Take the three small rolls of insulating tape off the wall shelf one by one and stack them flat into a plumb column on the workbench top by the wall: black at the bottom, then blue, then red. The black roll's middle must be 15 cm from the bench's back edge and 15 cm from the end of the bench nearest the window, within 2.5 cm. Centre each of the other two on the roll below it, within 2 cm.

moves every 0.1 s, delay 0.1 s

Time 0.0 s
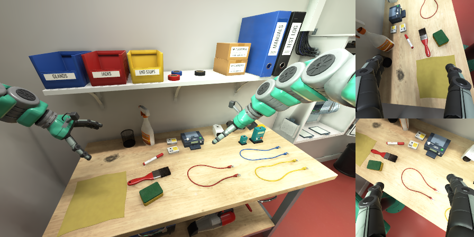C529 R551587373459585534570504572127t500425646i512574647m488574647e578512288 L414587363553579532513530405126t500575645i512426647m488426647e391521280

hold
R499494504t500506500i500494500m500494500
R498483510t500512500i500489500m500489500
R496472517501501500500i500489500m500489500
R493463522502503501500t500510499i500490499m500490499
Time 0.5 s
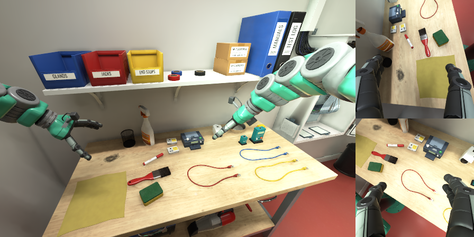C529 R550581377460585535570504571112t500435646i512564647m488564647e576510291 L414587363552579532513530406126t500575645i512426647m488426647e391521280

R492458527504505502500t500507500i500489500m500489500
R491456529505507502500t500506500i500489500m500489500
R490456531506509502500t500505500i500489500m500489500
R490458532507511502500t500506500i500496500m500496500
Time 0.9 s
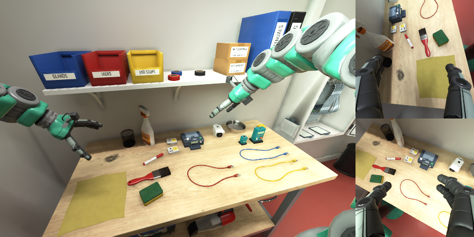C529 R546562389462582543577502564092t500443646i512552647m488552647e569505296 L414587363552579532513530406126t500575645i512426647m488426647e391521280

R490458534508513502500t500507500i500496500m500496500
R489459535508514502500t500504500i500499500m500499500
R489460535509515501500t500503501i500493500m500493500
R489465533510515500500t500499500i500498500m500498500
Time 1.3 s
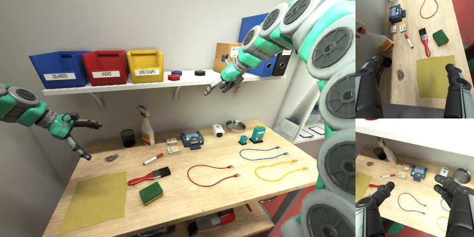C529 R542544404471576558588497548083t500449646i512548647m488548647e559502301 L414587363552579532513530406126t500575645i512426647m488426647e391521280

R489469534511516499500t500502500i500499500m500499500
R490474535510516499500t500510499i500494500m500494500
R490475539509514499500t500503500i500501500m500501500
R490476543507510498500t500503500i500498500m500498500
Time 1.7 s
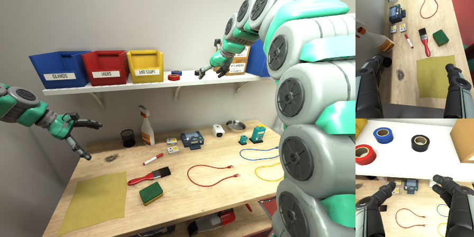C529 R537531420487568572596490527072t500454646i512543647m488543647e546503309 L414587363552579532513530406126t500575645i512426647m488426647e391521280

R491483545505507499500t500497500i500504500m500504500
R492490542503504500500
R494497538502502500500
R496501533
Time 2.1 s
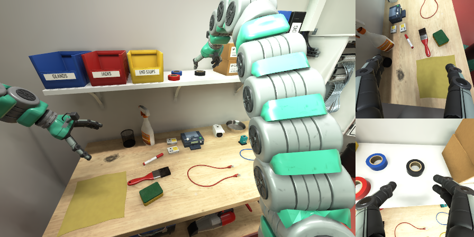C529 R534526438493565575597488520078t500452646i512547647m488547647e544510329 L414587363552579532513530406126t500575645i512426647m488426647e391521280

R498504525
R500504515
R500501506
hold
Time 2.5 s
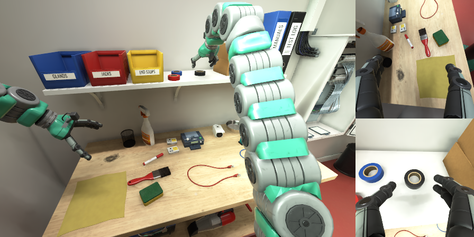C529 R533527445493565576597488519079t500452646i512547647m488547647e545515338 L414587363552579532513530406126t500575645i512426647m488426647e391521280

hold
hold
R500507506
R499513511
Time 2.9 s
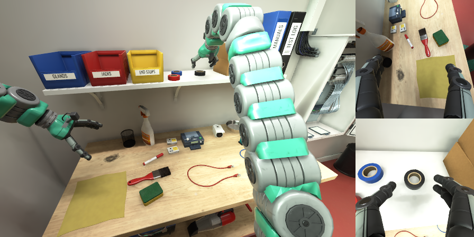C529 R533528446493564576597488519079t500452646i512547647m488547647e545516339 L414587363552579532513530406126t500575645i512426647m488426647e391521280

R499517514501501499500
R498516515
R498514514
R499512513
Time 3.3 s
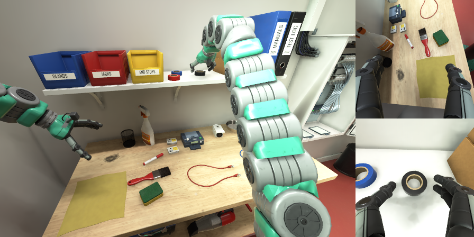C529 R533535452494564576597487519079t500452646i512547647m488547647e544518341 L414587363552579532513530406126t500575645i512426647m488426647e391521280

R500508510
R500505507
R500502503
R500502501500500500500
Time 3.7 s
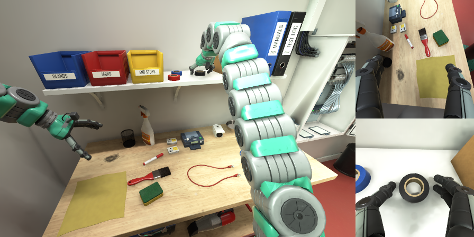C529 R532538455494564577597487519079t500452646i512547647m488547647e544521345 L414587363552579532513530406126t500575645i512426647m488426647e391521280

R500502501
hold
Rt500504500i500498500m500498500
Rt500509500i500492500m500492500
Rt500513500i500488500m500488500
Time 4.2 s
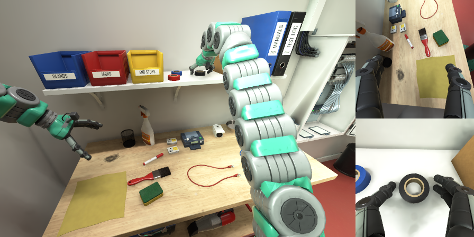C529 R532538455493564577597488519078t500452645i512546647m488546647e545521345 L414587363552579532513530406126t500575645i512426647m488426647e391521280

Ri500488500m500488500
Rt500511500i500490500m500490500
Rt500506499i500496499m500495499
Rt500514497i500491498m500490498
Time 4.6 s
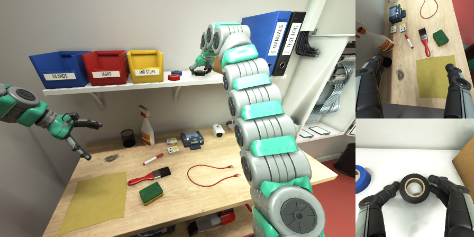C529 R532538456493564577597488519057t500462646i512534647m488536647e544521345 L414587363552579532513530406126t500575645i512426647m488426647e391521280

Rt500523494i500486496m500483496
R501499499t500523494i500486497m500481496
R501492494t500523494i500487497m500476495
R501484489t500520496i500489498
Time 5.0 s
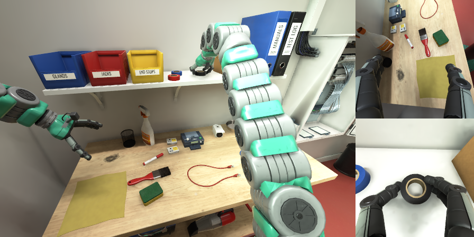C529 R532538455494564576597487519049t500466644i512527645m488537647e544521345 L414587363552579532513530405126t500575645i512426647m488426647e391521280

R501481484t500518496i500490498m500478496
R502485483t500516497i500492498m500482497
R501492489t500515497i500493498m500483497
Rt500514497i500494498
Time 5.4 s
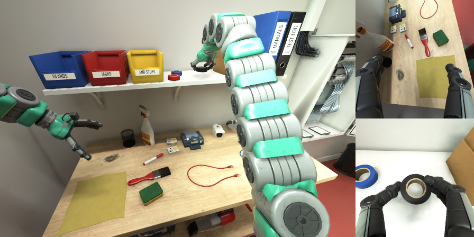C529 R533531449494564577597487518049t500466645i512527646m488537647e544516340 L414587363552579532513530405126t500575645i512426647m488426647e391521280

R500501500m500482497
R500500500t500513498i500495499
R500499498
R500498488m500483497
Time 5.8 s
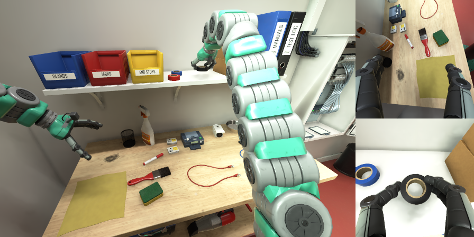C529 R533531448494564577597487519050t500465645i512527646m488537647e544516339 L414587363552579532513530406126t500575645i512426647m488426647e391521280

R499497476500499500500
R495497465500498500500t500513498i500496499
R491497460500498500500t500512498
R486498455499497500500
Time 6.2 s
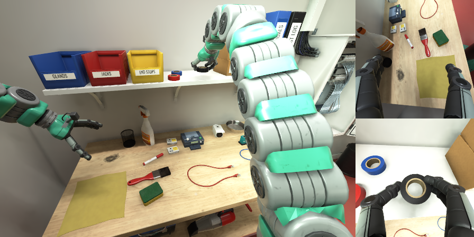C529 R531530435492563577597487521050t500465645i512526646m488537647e541508322 L414587363552579532513530405126t500575645i512426647m488426647e391521280

R481501453499496500500m500484498
R474506453499494500500
R470509456499493500500
R467516461499493500500
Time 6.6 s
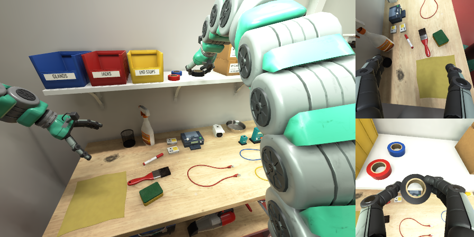C529 R520532415486563576595487529050t500465645i512527646m488537647e535503300 L414587363552579532513530405126t500575645i512426647m488426647e391521280

R464523467499493500500
R462526474499492500500t500511498
R461532481499491500500
R460535486499492500500
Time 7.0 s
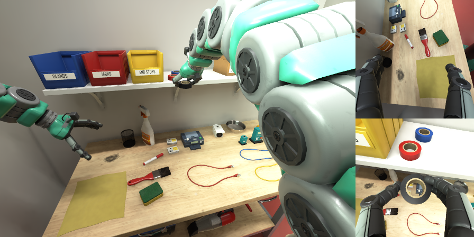C529 R506542404478564574592487538050t500465645i512527646m488537647e531503291 L414587363552579532513530405126t500575645i512426647m488426647e391521280

R460536490499492500500
R461537494499492500500
R461538495500493500500
R462539496500493500500
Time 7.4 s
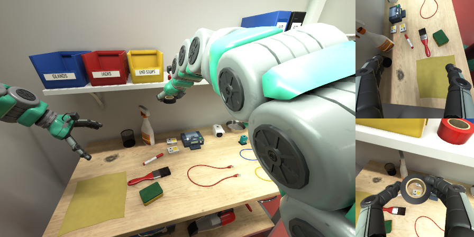C529 R486560400469564570586487549050t500465645i512526646m488537647e524509290 L414587363552579532513530405126t500575645i512426647m488426647e391521280

R462539497500493500500
R462539499500494500500
R462541501500494500500
R462541502500494500500
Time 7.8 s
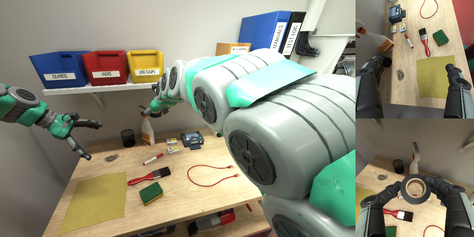C529 R469578399463564567581487557050t500465645i512526646m488537647e517515296 L414587363552579532513530406126t500575645i512426647m488426647e391521280

R462539502500494501500
R462539502500494501500
R462539504500494500500
R463541505500494500500
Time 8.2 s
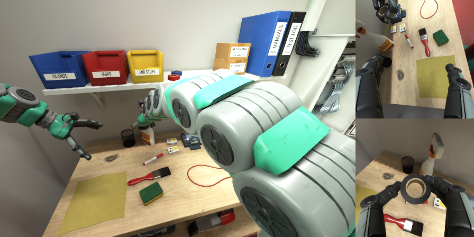C529 R452595401457565563576487564050t500465645i512526646m488537647e509523306 L414587363552579532513530406126t500575645i512426647m488426647e391521280

R465541506500494501500
R466544507500494500500
R468544509501495500500
R468545510500495501500
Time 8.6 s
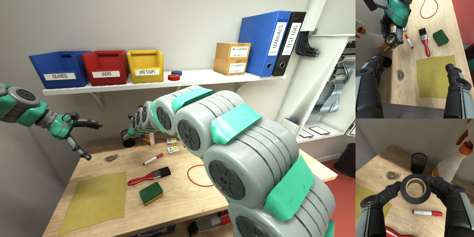C529 R437614404452565560570487570050t500465645i512526646m488537647e500534319 L414587363552579532513530406126t500575645i512426647m488426647e391521280

R467542511500495501500
R463538512500495501500
R459532513501496501500
R455528514501497500500
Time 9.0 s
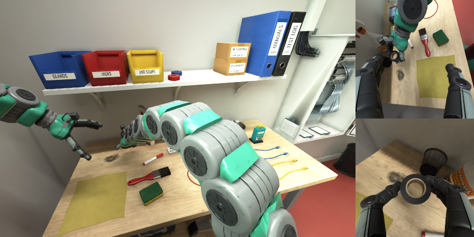C529 R421631408448564556565487575050t500465645i512526646m488537647e490547331 L414587363552579532513530406126t500575645i512426647m488426647e391521280

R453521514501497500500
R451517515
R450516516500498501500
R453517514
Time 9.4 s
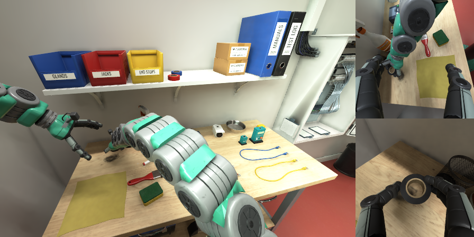C529 R399639414447565554562487577050t500465645i512526646m488537647e472561336 L414587363552579532513530406126t500575645i512426647m488426647e391521280

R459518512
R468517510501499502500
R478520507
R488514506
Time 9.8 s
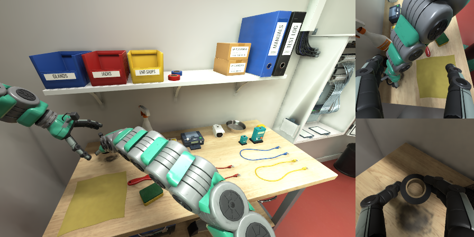C529 R386648418446564554561487578043t500469645i512525645m488532646e464576341 L414587363552579532513530406126t500575645i512426647m488426647e391521280

R495509504t500511498i500496499m500490498 L500500500
R499503502t500494502i500507502m500506502
Rt500492502i500508502m500509502
R501500501 L500500500
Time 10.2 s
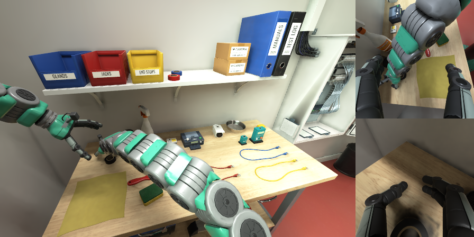C529 R384650419445564554562487578039t500472645i512527646m488527646e464578342 L414587363552579532513530406126t500575645i512426647m488426647e391521280

hold
Rm500501500
Rt500498500i500502500m500501500
R505495494t500493500i500507500m500507500
R512488487t500488500i500512500m500512500
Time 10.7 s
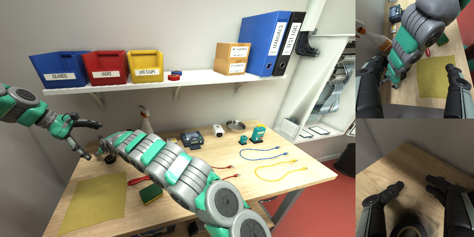C529 R384650419445564554561487578047t500468645i512531647m488531647e464577341 L414587363552579532513530406126t500575645i512426647m488426647e391521280

R518488482t500485500i500515500m500515500
R522491479
R525492477
R523497477
